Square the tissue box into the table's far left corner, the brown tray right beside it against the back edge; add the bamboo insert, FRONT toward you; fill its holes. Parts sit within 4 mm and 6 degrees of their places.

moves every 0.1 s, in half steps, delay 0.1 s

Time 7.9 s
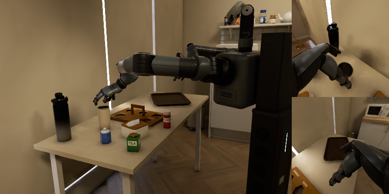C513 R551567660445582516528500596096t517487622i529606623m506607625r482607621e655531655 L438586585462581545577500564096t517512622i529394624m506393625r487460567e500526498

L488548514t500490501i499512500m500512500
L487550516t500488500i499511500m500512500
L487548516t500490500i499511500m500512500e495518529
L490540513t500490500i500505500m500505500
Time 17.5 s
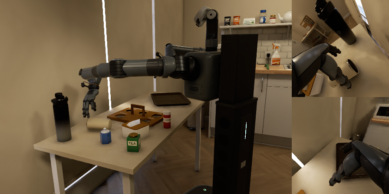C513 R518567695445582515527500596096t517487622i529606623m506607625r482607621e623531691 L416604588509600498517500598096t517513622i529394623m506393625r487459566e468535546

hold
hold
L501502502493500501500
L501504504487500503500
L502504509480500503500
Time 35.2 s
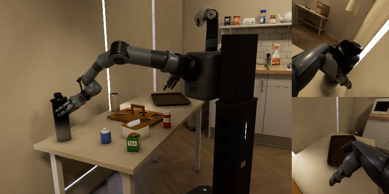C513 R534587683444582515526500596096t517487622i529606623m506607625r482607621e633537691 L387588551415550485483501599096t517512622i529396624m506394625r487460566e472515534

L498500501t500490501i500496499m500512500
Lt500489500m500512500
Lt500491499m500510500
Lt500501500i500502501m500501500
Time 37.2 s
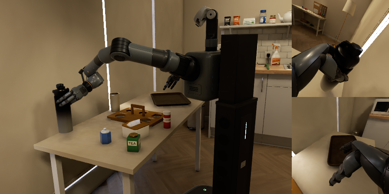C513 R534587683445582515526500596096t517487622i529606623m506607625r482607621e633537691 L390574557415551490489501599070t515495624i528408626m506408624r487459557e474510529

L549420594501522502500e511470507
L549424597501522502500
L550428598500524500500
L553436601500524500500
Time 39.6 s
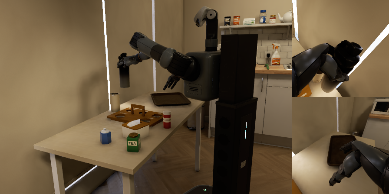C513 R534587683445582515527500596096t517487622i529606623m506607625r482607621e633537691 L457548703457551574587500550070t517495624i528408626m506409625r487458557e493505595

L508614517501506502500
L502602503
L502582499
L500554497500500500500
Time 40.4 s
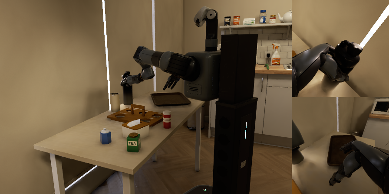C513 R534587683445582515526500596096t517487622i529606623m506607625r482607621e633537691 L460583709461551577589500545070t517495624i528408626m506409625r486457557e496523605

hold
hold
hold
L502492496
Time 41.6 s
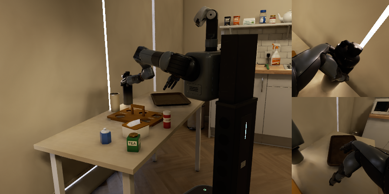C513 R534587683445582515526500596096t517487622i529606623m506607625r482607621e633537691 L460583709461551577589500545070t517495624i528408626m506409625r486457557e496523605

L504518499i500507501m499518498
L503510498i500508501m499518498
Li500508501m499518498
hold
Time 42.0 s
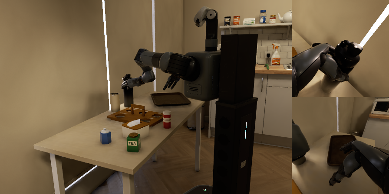C513 R534587683445582515526500596096t517487622i529606623m506607625r482607621e633537691 L461588709461550577589500545070t517495624i528408626m506409625r486457557e497527606

Li500508501m499518498
Li500508501m499518498
Li500508501m499518498
L502500499t503475498i500506500m499515498
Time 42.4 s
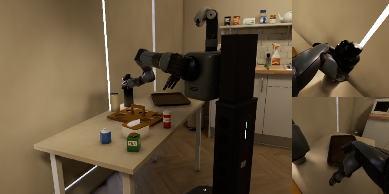C513 R534587683445582515526500596096t517487622i529606623m506607625r482607621e633537691 L461588709461550577589500545070t518495624i528408626m506409625r486457557e497527606

Lt501491500i500502500m500506500
Lt500501500i500499500m500499500
Li500498501m500499500
Lt500501500m500498500
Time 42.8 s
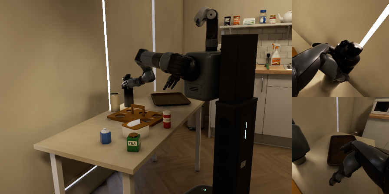C513 R534587683445582515526500596096t517487622i529606623m506607625r482607621e633537691 L461588709461550577589500545072t518497624i528407626m506408625r486457557e498527606

Lt500501500i500499500m500498500
Lt500505500i500497499m500494500r500500501
Lt500508500i501493498m500492500r500501505
Lt499508499i501489497m500494500r500503506
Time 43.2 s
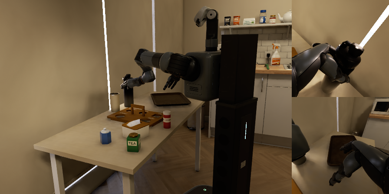C513 R534587683445582515526500596096t517487622i529606623m506607625r482607621e633537691 L461588709461550577589500545080t518501624i528404626m506405625r486457557e497527606

Lt499504499i501489496r500502507
L499498498i500496499r500501505
L503490490i500501500
L509478480i500503501
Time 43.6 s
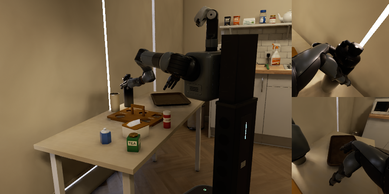C513 R535587683445582515526500596096t517487622i529606623m506607625r482607621e633537691 L461588709461550577589500545094t517507623i529395624m506399625r487460565e497527606

L517466466i500503501r500500501
L521456455500502500500i500503501
L526444446498504501500i500502500e477432462
L530434438494504499500
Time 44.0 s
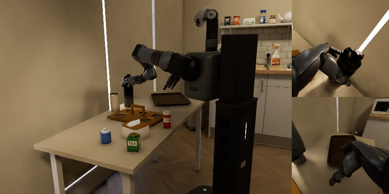C513 R535587683445582515526500596096t517487622i529606623m506607625r482607621e633537691 L465581703461550578590500545092t517508623i529398625m506399625r487460567e493519601

L529420431486510496500
L527408428478518495500
L524402427472522494500
L524402427470522491500
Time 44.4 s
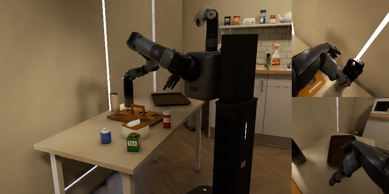C513 R535587683445582515526500596096t517487622i529606623m506607625r482607621e633537691 L471565688469558576593502537092t517508623i529399625m506399625r487460567e487501587

L525404429470524491500
L523408433473524491500
L521420443477520493500
L517434453481516495500
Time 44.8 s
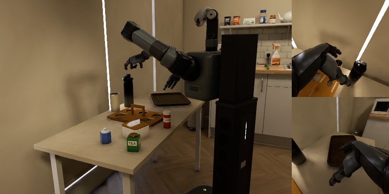C513 R535587683445582515526500596096t517487622i529606623m506607625r482607621e633537691 L477545673485574566598502521092t517508623i529399625m506399625r487460567e484490565

L512452467485512497500
L507470479490508497500
L503484490
L500494497497502500500
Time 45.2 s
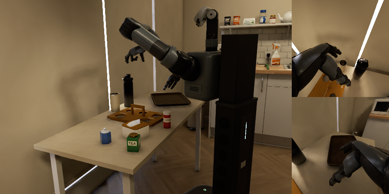C513 R535587683445582515526500596096t517487622i529606623m506607625r482607621e633537691 L480534664493581558599501512092t517508623i529399625m506399625r487460567e483487555

hold
hold
hold
hold
L500502500
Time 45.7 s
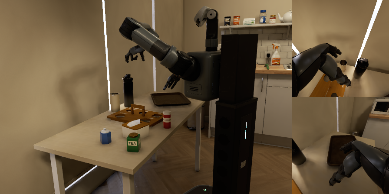C513 R535587683445582515526500596096t517487622i529606623m506607625r482607621e633537691 L480534664493582557599501511092t517508623i529399625m506399625r487460567e483487555

L498504501
hold
L500500500
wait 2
Rt500499500i500501500
Rt500494498i501507497m500504498r500502499
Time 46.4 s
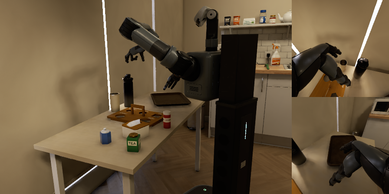C513 R535587683445582515526500596096t517487622i529606623m506607625r482607621e633537691 L480534664493582557599501511092t517508623i529399625m506399625r487460567e483487555

Rt500486493i502515492m500512493r499508496
Rt500481489i502519487m500515490r498516490
Rt500482487i502518485m500515488r498517488
Rm500510492r499511491
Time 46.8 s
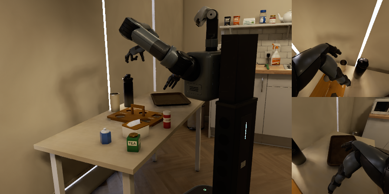C513 R534587683445582515526500596096t517471613i531622615m506620616r481619614e633537691 L480534664493582557599501511092t517508623i529399625m506399625r487460567e483487555

Rm500509493r499507494
Rr499506495
hold
B500500497
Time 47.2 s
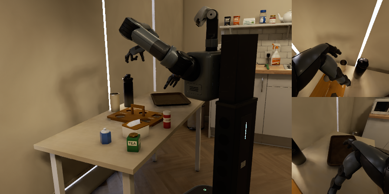C513 R534587683445582515526500596096t517463607i532630606m506631608r480630605e633537691 L480534664493582557599501511092t517508623i529399625m506399625r487460567e483487555

B500500488
B500500473
L502500503 B500500457
R504500502 B500500445
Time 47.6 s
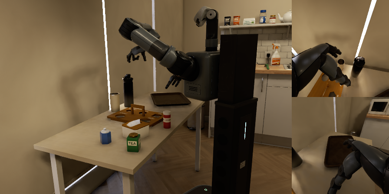C513 R540587685446582518531500595096t517463607i532630606m506631608r479631604e637537689 L485534670496582558600500506092t517508623i529399625m506399625r487460567e483487559

R505500503 L505500503 B500500436
B500500430
B500500426
L502498499 B500500426
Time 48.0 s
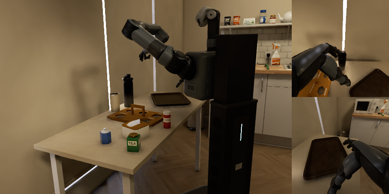C513 R565587695450582528549500587096t517463607i532630606m506631608r479631604e659537680 L508534690507582557599500486092t517508623i529399625m506399625r487460567e484487580

B500500429
B500500435
B500500444
B500500456
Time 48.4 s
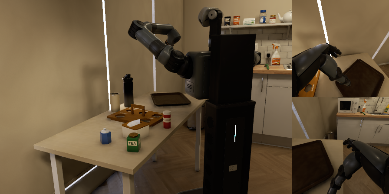C513 R592587698457582538566500575096t517463607i532630606m506631608r479631604e682537664 L536534706519582554594501466092t517508623i529399625m506399625r487460567e490487604

L496500498 B500500469
R496500498 B500500484
R494500499 L494500499 B498500495
B491500499
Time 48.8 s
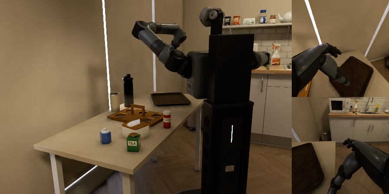C513 R603587698460582541572500569096t517463607i532630606m506631608r479631604e692537655 L547534710523582553591501459092t517508623i529399625m506399625r487460567e494487615

L498500497 B481500497
B470500494
B461500491
B453500489
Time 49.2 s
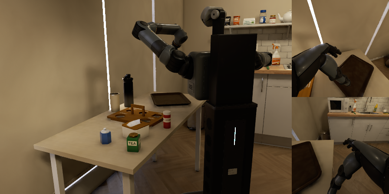C513 R605587689461582541573500569096t517463607i532630606m506631608r479631604e693537647 L549535702524582552591500458092t517508623i529399625m506399625r487460567e495487608

B446501487
B440501486
B436501486
B433501487
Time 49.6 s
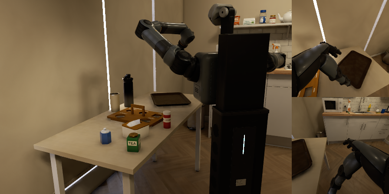C513 R614587665462582543575500566096t517463607i532630606m506631608r479631604e700537621 L559534679526582551589500454092t517508623i529399625m506399625r487460567e501487589

B432501486
B432501486
B434501487
B438501487
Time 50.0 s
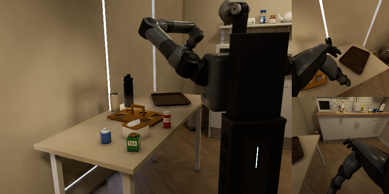C513 R623587634464582545578500563096t517463607i532630606m506631608r479631604e707537587 L568534651528582550587501451092t517508623i529399625m506399625r487460567e506487564

B443501488
B449501490
B457500492
B465500494
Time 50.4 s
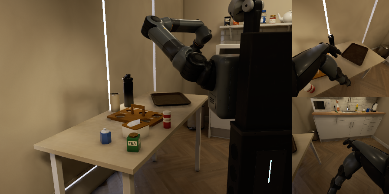C513 R629587609466582546580500560096t517463607i532630606m506631608r479631604e711537558 L575534628530582549585501447092t517508623i529399625m506399625r487460567e510487542

B474500495
B484500495
B494500499
B500500507
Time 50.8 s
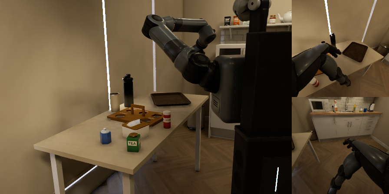C513 R631587599466582547581500559096t517463607i532630606m506631608r479631604e713537544 L577534618531582549584501446092t517508623i529399625m506399625r487460567e512487532

B501500519
L497500502 B501500534
L495498497 B500500546
R495498497 L493498495 B500500557
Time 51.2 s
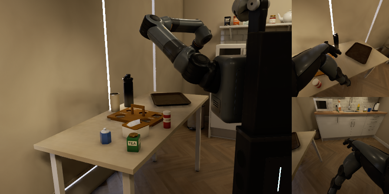C513 R623587601463582544577500564096t517463607i532630606m506631608r479631604e709537549 L568534617527582551588501452092t517508623i529399625m506399625r487460567e509487527

B500500564
L497500500500498500500 B500500570
B500500574
R499498498 B500500577
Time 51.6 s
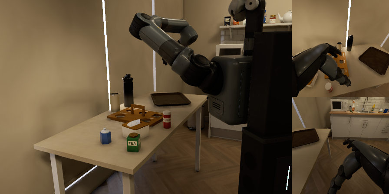C513 R596587602455582536563500578096t517463607i532630606m506631608r479631604e692537567 L539534606516582555596501471092t517508623i529399625m506399625r487460567e500487508

B500500577
B500500574
B500500569
B500500562
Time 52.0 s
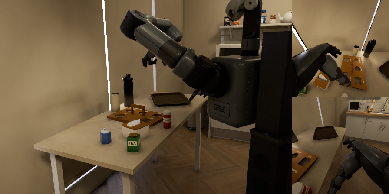C513 R566587596448582525544500590096t517463607i532630606m506631608r479631604e668537584 L509534587503582558600500493092t517508623i529399625m506399625r487460567e494487483

R503500500 L503500500 B500500553
B500500543
B500500531
R502500503 L502500503 B500500518
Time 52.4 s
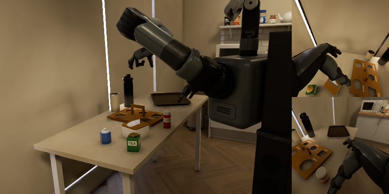C513 R548587588445582517530500596096t517463607i532630606m506631608r479631604e648537593 L493534571495582557600500509092t517508623i529399625m506399625r487460567e493487464

hold
R504500502 L505498503500502500500
hold
L500500500
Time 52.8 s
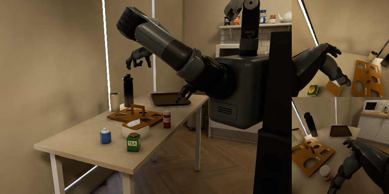C513 R546587587445582516528500596096t517463607i532630606m506631608r479631604e644537594 L491534569494582557600500510092t517508623i529399625m506399625r487460567e493487460

hold
hold
hold
R500498487501502502500
